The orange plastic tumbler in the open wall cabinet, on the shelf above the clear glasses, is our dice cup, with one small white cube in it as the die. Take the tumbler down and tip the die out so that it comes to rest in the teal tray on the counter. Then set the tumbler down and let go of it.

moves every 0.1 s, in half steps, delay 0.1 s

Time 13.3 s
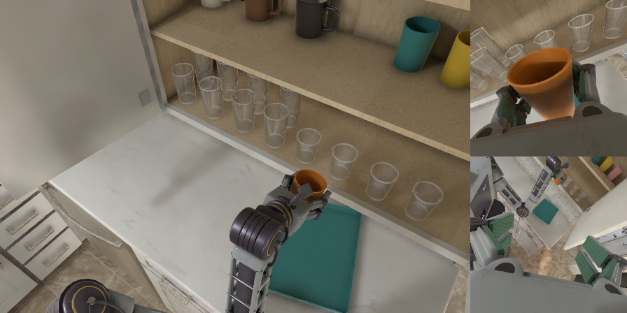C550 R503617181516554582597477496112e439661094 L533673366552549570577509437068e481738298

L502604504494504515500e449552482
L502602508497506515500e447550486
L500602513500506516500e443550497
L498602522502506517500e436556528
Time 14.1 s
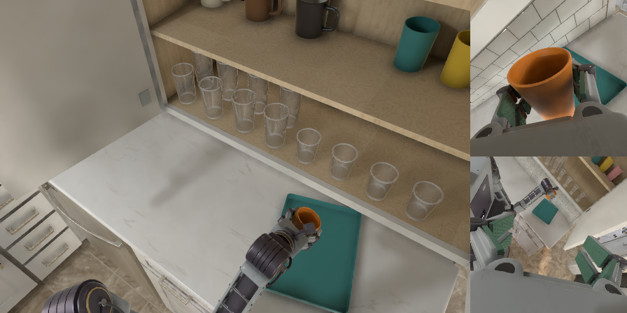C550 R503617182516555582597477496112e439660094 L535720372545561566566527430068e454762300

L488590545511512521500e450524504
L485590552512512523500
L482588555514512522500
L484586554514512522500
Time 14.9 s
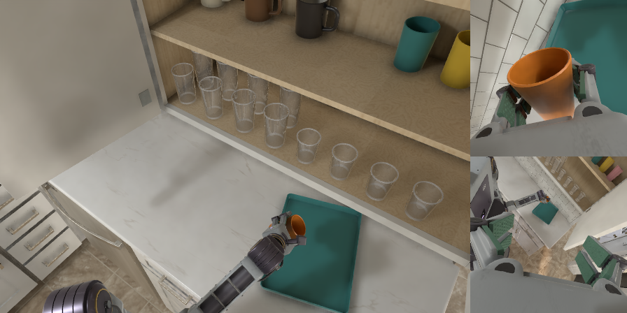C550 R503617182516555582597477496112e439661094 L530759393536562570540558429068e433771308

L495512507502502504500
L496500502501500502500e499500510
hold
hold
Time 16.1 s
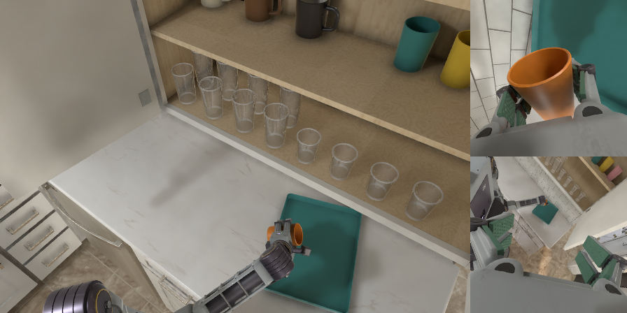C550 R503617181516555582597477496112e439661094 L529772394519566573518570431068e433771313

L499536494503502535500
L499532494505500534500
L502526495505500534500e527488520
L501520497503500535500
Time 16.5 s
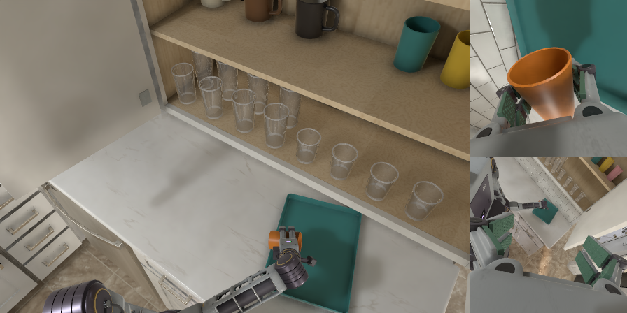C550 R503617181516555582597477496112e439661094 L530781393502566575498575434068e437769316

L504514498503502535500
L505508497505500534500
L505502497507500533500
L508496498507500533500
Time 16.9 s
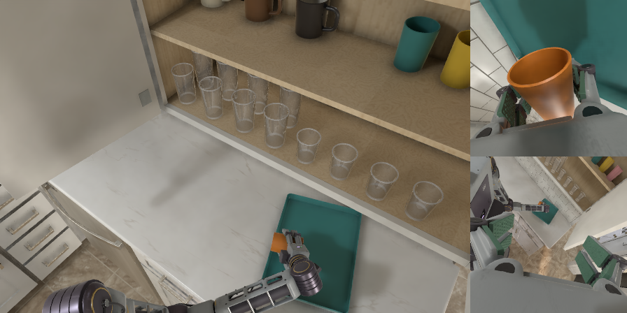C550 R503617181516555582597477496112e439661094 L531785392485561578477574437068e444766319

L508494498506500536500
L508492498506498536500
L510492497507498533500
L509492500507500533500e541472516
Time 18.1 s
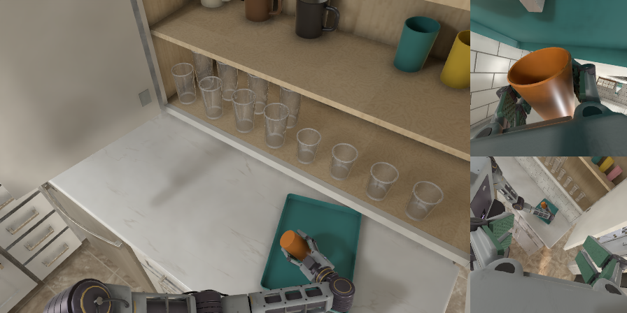C550 R503617181516555582597477496112e439661094 L537782390453528584434551446068e466752324

L496496502500500500500
hold
hold
hold
L494494506501498493500
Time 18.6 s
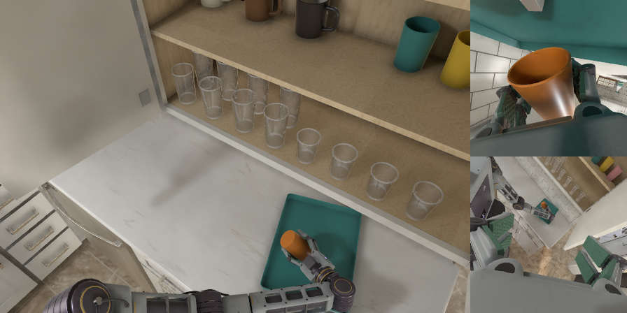C550 R503617181516555582597477496112e439661094 L537782390453528584433551446068e466751324

L492490511504496482500
L488484520507494471500
L484480525508494461500
L482476530509492454500e471516514
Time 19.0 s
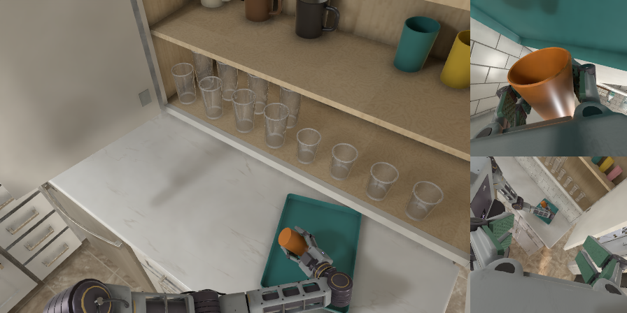C550 R503617181516555582597477496112e439661094 L536780393455532583445563446068e464753325

L482474530511492449500
L481472533511492446500
L481474533511490446500
L481478536512490448500
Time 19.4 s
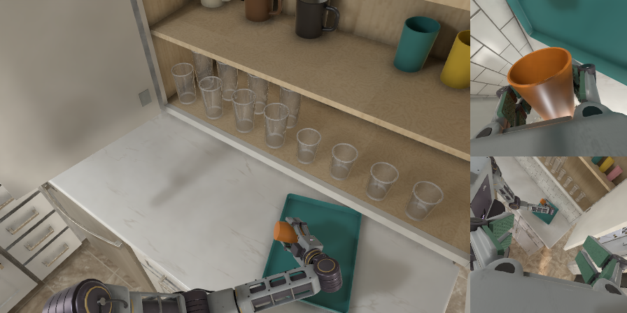C550 R503617182516555582597477496112e439661094 L532775400465542583478583449068e456758327

L480484538512490448500e470514507
L478490544512492448500
L476494547512492448500
L472500549510492447500
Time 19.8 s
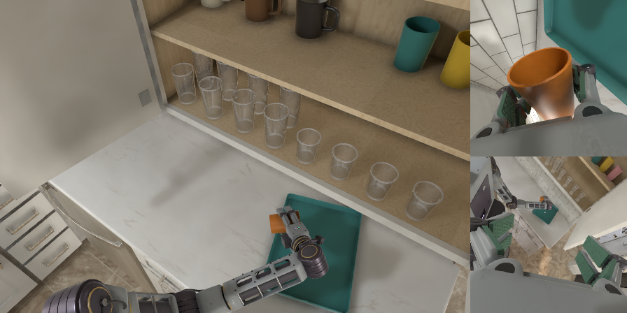C550 R503617181516555582597477496112e439661094 L528772409477547585517588456068e449762327

L473502551510492447500
L473504551512492448500e463514504
L473504551512490448500e462514505
L473504551511490446500e462512502
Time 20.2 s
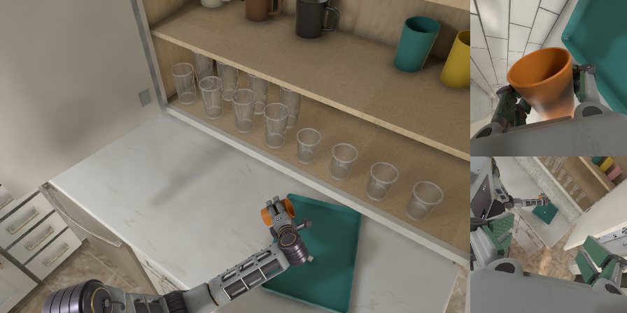C550 R503617182516555582597477496112e439661094 L523773420490547588554577466068e441765327

L473504551511492446500
L472502549512492448500
L472504549512492448500
L473504551511492446500
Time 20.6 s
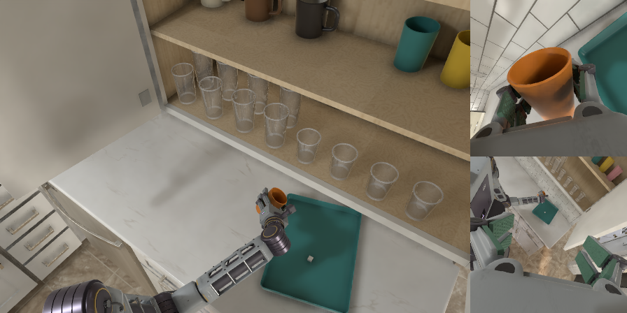C550 R503617182516555582597477496112e439661094 L518774431501541591583550476068e433768327

L473504551511492446500e477504504
L472512549511492449500e478504505
L473522547511492453500e483502502
L480542534508494464500e491502500
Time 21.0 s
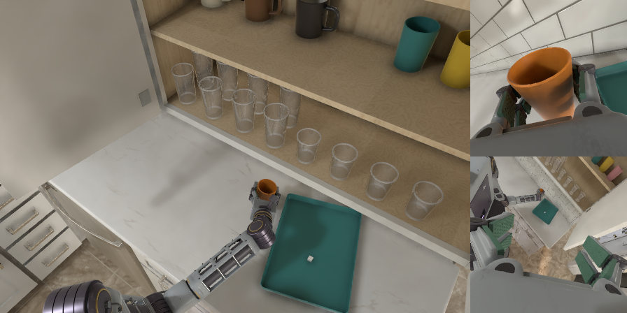C550 R503617182516555582597477496112e439661094 L512777443510531595598514485068e427769327

L488556520505496479500e496500500
L495554507502498492500
L496536502501500497500
L499518498
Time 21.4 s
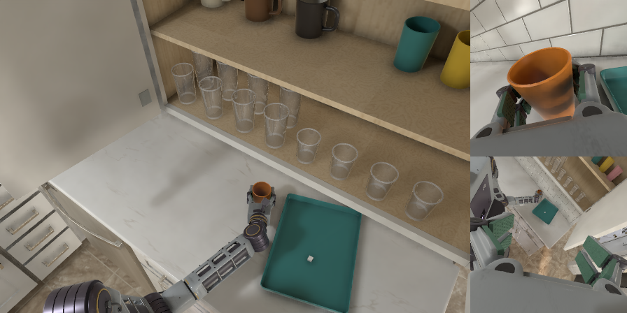C550 R503617182516555582597477496112e439661094 L510788447511526596599501488068e426770328

hold
L497498499
hold
hold
L497502499
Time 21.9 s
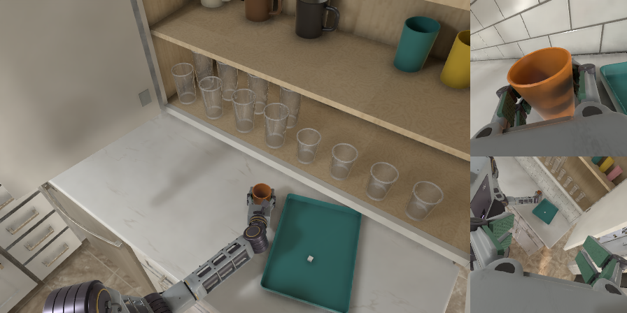C550 R503617182516555582597477496112e439661094 L510789447512526596599501488068e426770327

L497506499
L497510499
L498508501
L497498499
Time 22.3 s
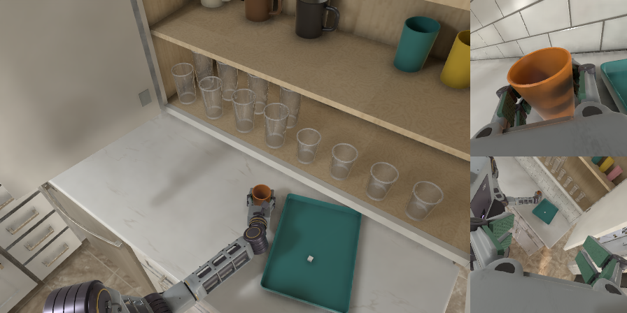C550 R503617182516555582597477496112e439661094 L510791447512526596599501488068e426770327

hold
hold
L499498503
hold
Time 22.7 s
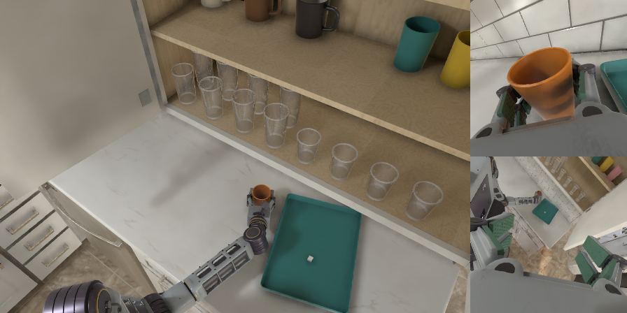C550 R503617182516555582597477496112e439661094 L510791446512526596599501488068e426770327

hold
L498498501500500500540
L498498501500500500540
L498496501500500500540
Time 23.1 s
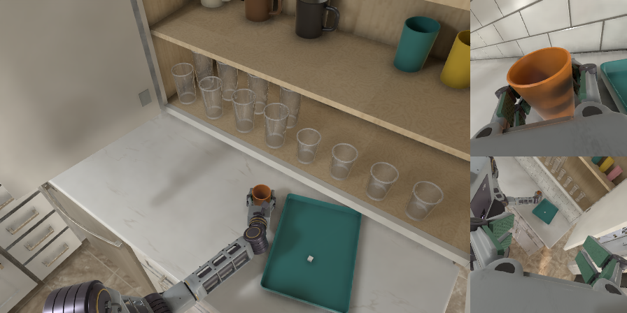C550 R503617182516555582597477496112e439661094 L510791447511526596599501488076e426770327

L497496499500500500528
hold
hold
hold
hold
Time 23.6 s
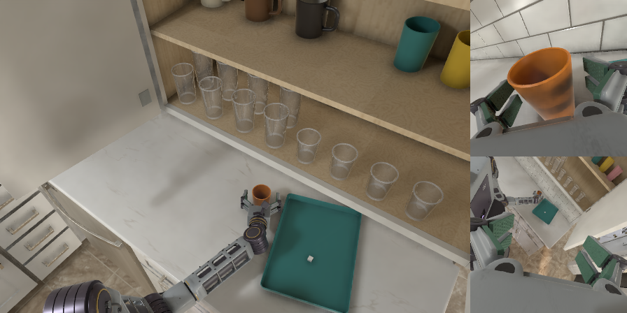C550 R503617182516555582597477496112e439661094 L510791446511526596599501488112e426770327

hold
L498494492
L496488477
L493482454
L490474435499500498500
L489460431491500500500
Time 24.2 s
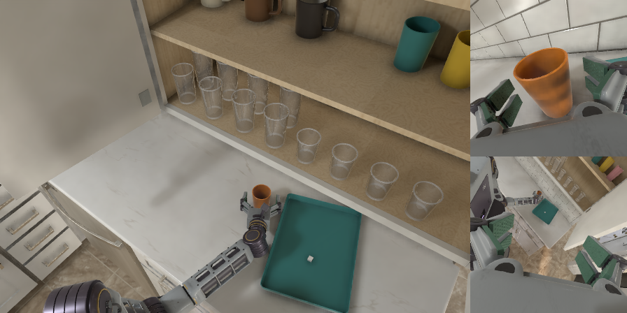C550 R503617182516555582597477496112e439661094 L509789441512527596599501488112e424771323

L491448437479498503500e500506459
L493442454470498503500e518500479
L496444475465498503500e537494496
L496446489463498504500e550490509
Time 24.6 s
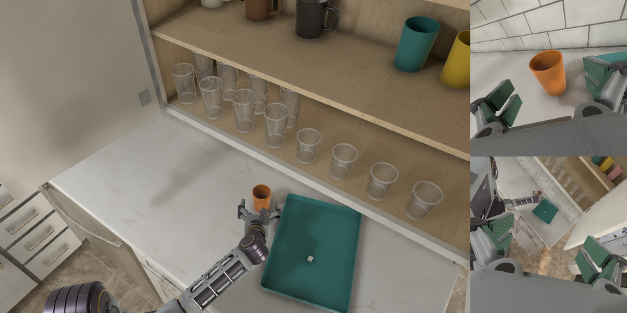C550 R503617181516555582597477496112e439660094 L507779427511540591599500488112e423772314

L497446490462498505500e560486518
L497448490463500504500
L497452490465500503500
L496462493472500504500
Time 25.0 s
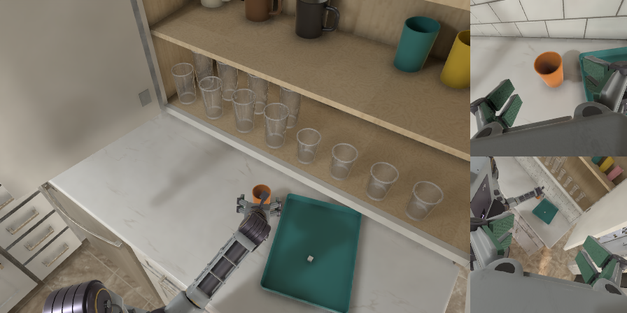C550 R503617182516555582597477496112e439661094 L507768424509563577599500488112e434770317

L497472495483500502500
L496484497489498501500
hold
hold
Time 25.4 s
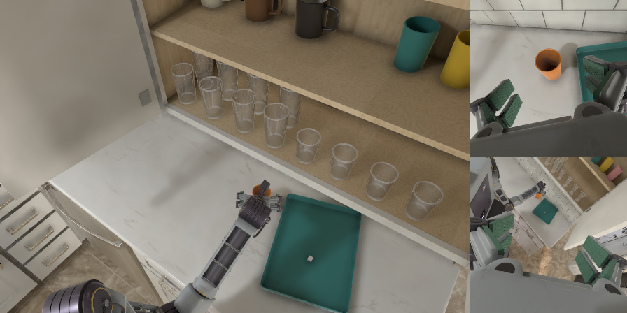C550 R503617182516555582597477496112e439661094 L507762423508574567599500488112e442767320

hold
L498496501
hold
hold
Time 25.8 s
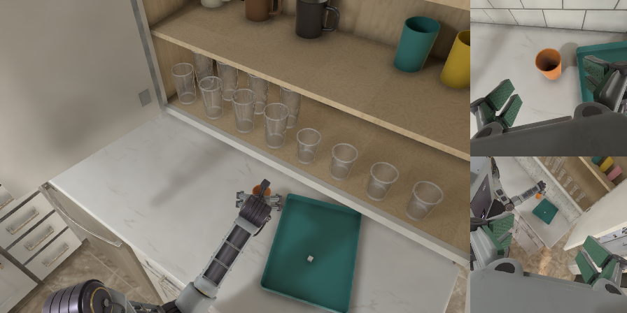C550 R503617182516555582597477496112e439661094 L507762423507574566599500489112e442767320

hold
hold
hold
hold
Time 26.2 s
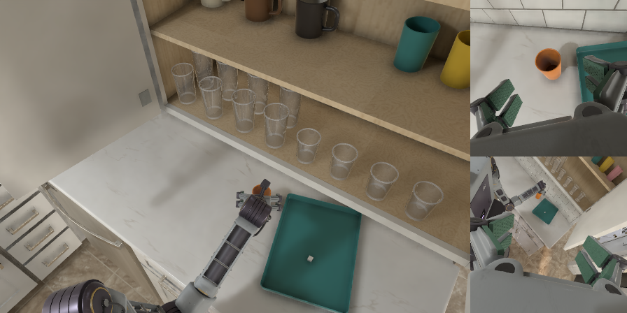C550 R503617182516555582597477496112e439661094 L507762423507574566599500489112e442766320

hold
hold
hold
hold
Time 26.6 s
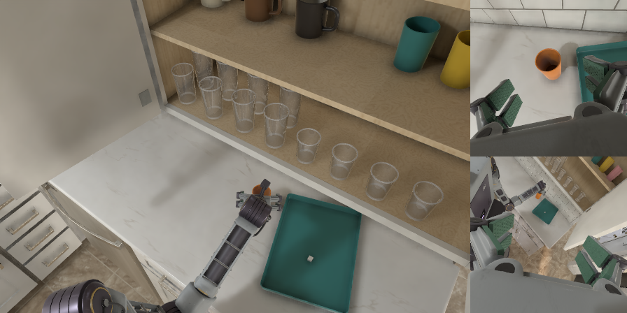C550 R503617182516555582597477496112e439661094 L507762423507574566599500489112e442766320

done
